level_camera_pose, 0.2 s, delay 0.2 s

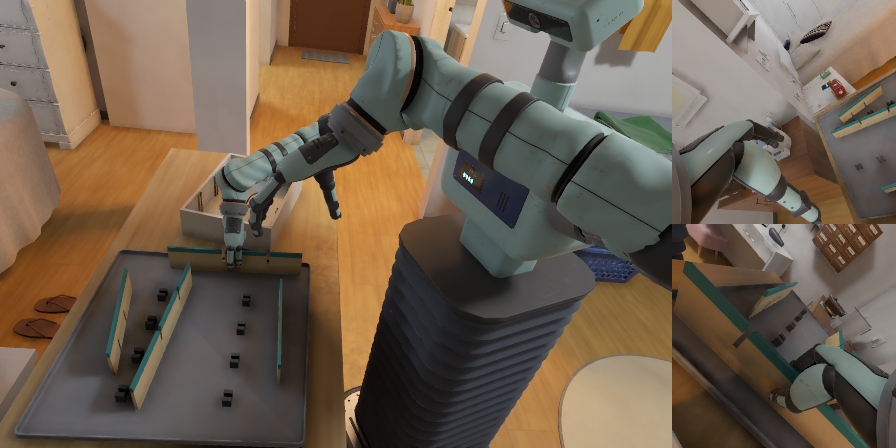R -156 713 775, 0 100 0, 4 0 -100, 0, tips 13 32 104, 18 45 106, 3 46 105. L -10 307 421, 0 100 0, 92 0 38, 81, tips 13 10 103, 18 -89 104, 3 -90 105. Base. Camera 749, 7 59 80, 99 -12 0
R461678444500600500504500400000t500500500i500500500m500500500 L497577355500600500592500538081t500500500i500500500m500500500 B500500500

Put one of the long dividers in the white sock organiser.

R461672444500600500504500400000t502513495i499490496m500496499 L498577355
